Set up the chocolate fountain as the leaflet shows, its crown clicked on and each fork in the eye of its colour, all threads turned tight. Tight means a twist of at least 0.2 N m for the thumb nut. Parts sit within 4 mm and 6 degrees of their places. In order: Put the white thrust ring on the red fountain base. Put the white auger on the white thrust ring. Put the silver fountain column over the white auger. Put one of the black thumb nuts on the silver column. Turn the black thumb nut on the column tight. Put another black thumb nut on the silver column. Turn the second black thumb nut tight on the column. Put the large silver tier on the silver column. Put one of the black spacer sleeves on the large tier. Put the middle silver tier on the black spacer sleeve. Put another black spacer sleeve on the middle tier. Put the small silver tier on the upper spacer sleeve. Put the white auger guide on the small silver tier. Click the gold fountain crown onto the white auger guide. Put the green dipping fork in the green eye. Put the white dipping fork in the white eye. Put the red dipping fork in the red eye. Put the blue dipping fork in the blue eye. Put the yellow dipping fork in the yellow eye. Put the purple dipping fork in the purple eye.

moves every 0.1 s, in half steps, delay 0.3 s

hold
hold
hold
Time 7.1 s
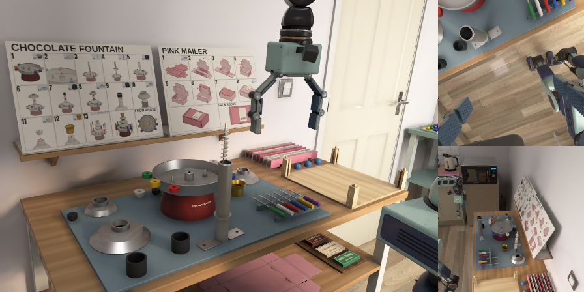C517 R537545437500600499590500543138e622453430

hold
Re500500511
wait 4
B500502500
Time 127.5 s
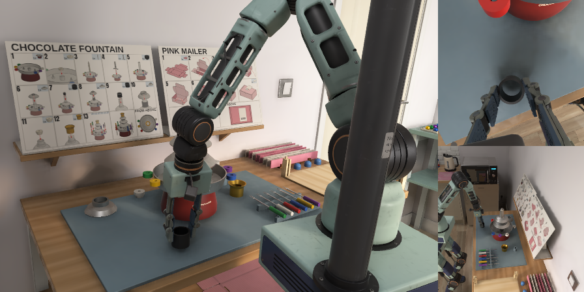C517 R482610443492598516590500544043e537471445

R484394558500492500500
R483392556500494500500
R482388553501496498500e541488488
R484388554501496498500
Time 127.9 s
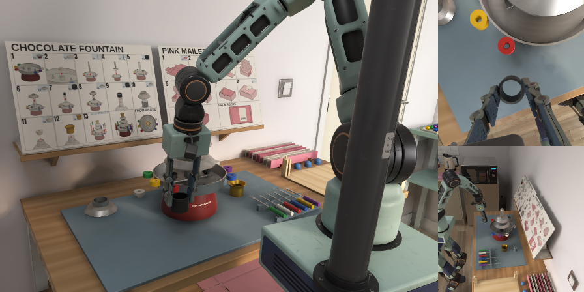C517 R479587454490598516588501547043e555463439

R485388556500496500500
R489392558500496500500e521500501
R495394564500494500500e518504509
R503398572500494500500e514506514
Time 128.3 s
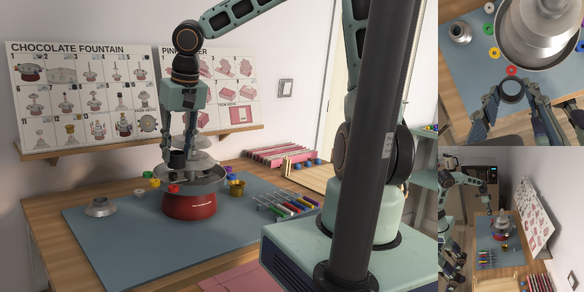C517 R475563465490598516586501550043e562461436

R513402580500494500500e512510519
R518410582501494498500e508512524
R524424584503494499500e506516528
R527440581503494499500
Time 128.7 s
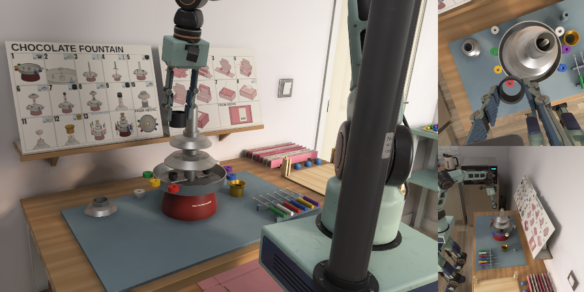C517 R476540480489598515584501554043e566462439

R525476565
R517512545500498500500
R508528524
R503526510
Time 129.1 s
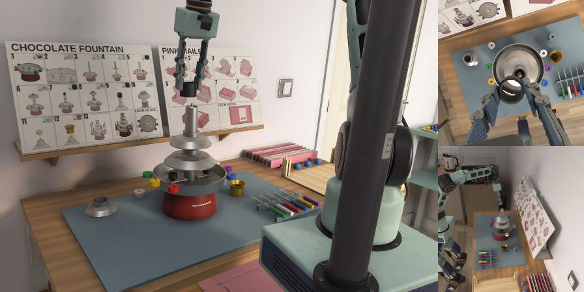C517 R481528496488598515582501558043e567466445

R500518500
R500510500
R500506500
R500504500
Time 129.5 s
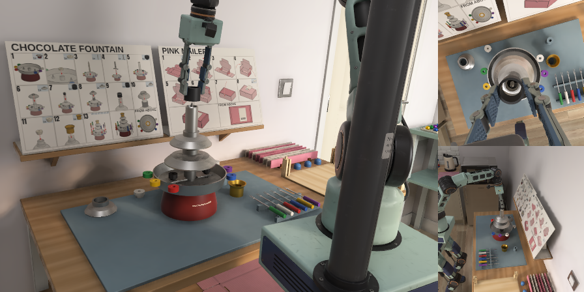C517 R482533499488598515581501558043e568467447

hold
hold
hold
R500506500
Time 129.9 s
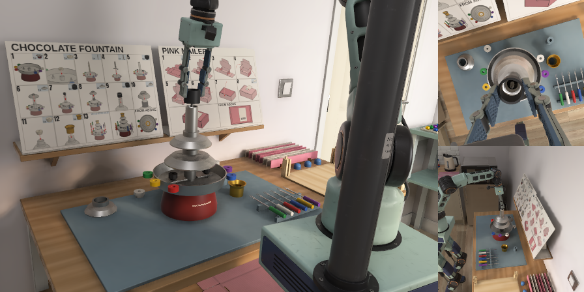C517 R482534499488598515581501558043e568467447

R501512498
R501514498
R500512500
R500512500
R500516500
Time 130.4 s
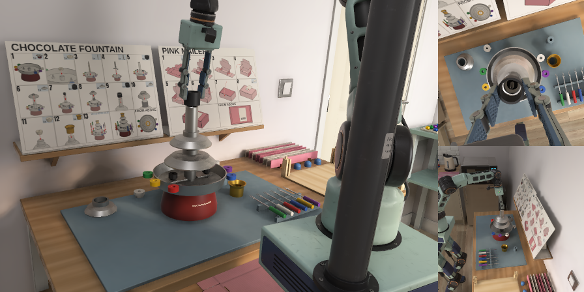C517 R482536499488598515581501558043e568467447

R500532500
R500550500e503510514
R500560500e504512519
R500558500e503510516
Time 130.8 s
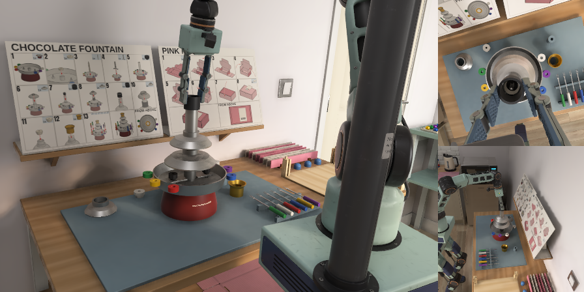C517 R482539499488598515581501558043e568467447

R500544500
R500528500
R500512500
R500506500
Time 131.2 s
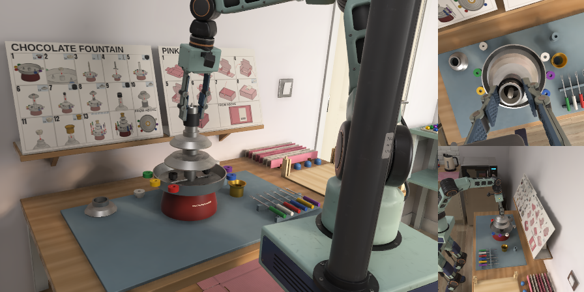C517 R482552499488598515581501558043e569470451

R500504500
R500504500501500498518
hold
hold
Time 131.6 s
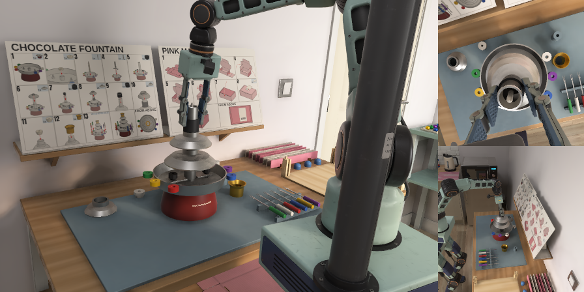C517 R482554499488598515581501558043e569470451

hold
hold
hold
R503482497
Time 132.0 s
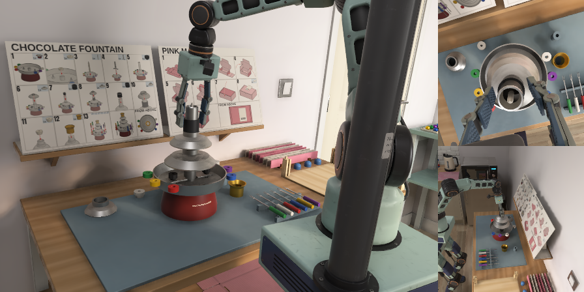C517 R482555499489598515581500558061e568470451

R504464495
R502450494
R498450499500498500500
R484474520500496500500e489512517
R464506538500494500500e472532545
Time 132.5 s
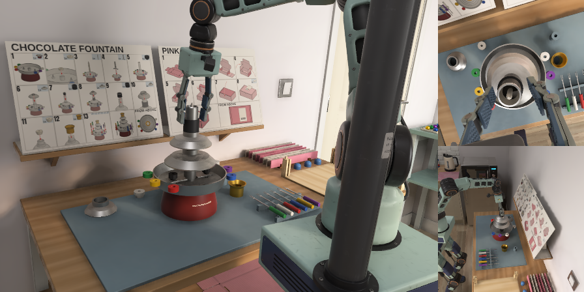C517 R483551498489598515581500558061e569469450

R435544546500492500500e449550562
R411564537502490501500
R397566500501492503500
R392564468501492503500
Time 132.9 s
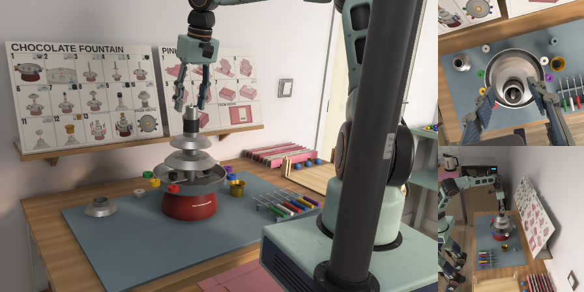C517 R478547504488598515579500561061e563474456

R401574456504488501500
R410590462504484501500e434548522
R417604471501482503500e437560525
R423608477499480502500e438566523
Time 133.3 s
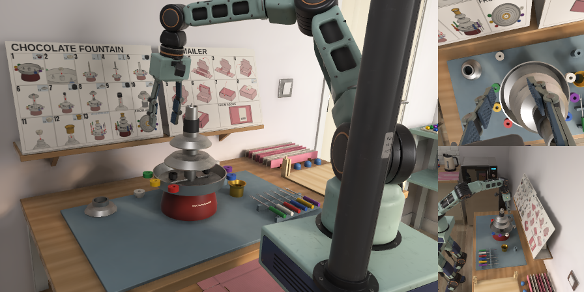C517 R459559503487598514576501565061e550482462

R428608477499478502500e437568519
R429608478499480502500e436570512
R426594474501484503500e433568502
R428574470502488501500e434562492
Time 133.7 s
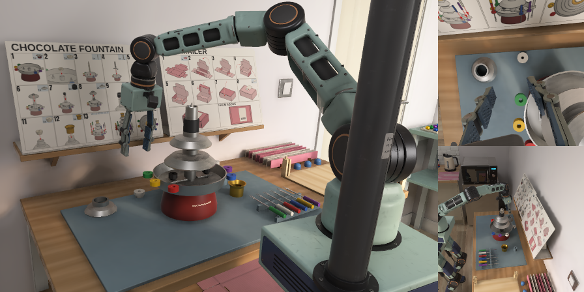C517 R441580497486598513567500575061e535494467

R443546474
R462524481
R478510490
R489504494
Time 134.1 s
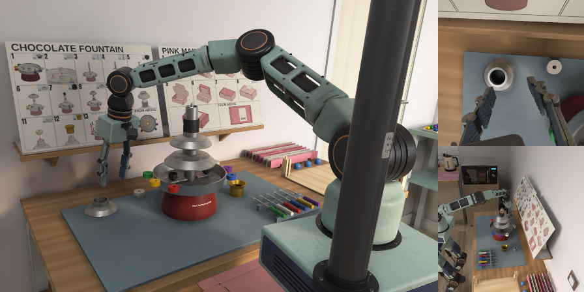C517 R424601490485598510556500583061e517511467

R494502498
hold
hold
hold
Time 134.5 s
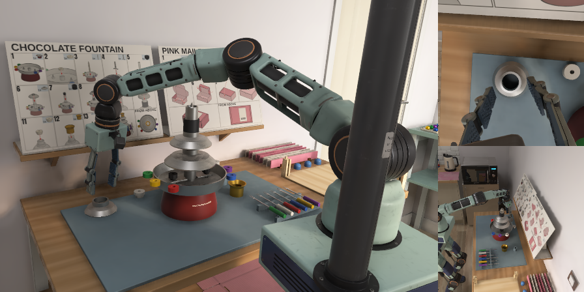C517 R420604488484598511556500583061e515513466

R497512501499498502500
R495526502
R494538504
R494538504
